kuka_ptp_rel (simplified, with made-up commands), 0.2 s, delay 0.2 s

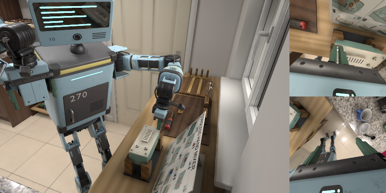R joints 10 138 34 112 143 -90 39, 329 -281 417, 0 0 -100, 0 -100 0, 110. L joints 111 38 -94 97 -81 89 88, 479 177 155, -8 -4 -100, 48 -88 -1, 7. Torso joints 484. Base. Camera 990 -383 760, -64 58 -50, 66 75 2

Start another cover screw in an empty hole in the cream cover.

L: PTP_REL {A1 -0.21, A2 0.00, A3 -0.10, A4 0.04, A5 -0.20, A6 -0.23, A7 0.02}
L: GRIP(0.4)
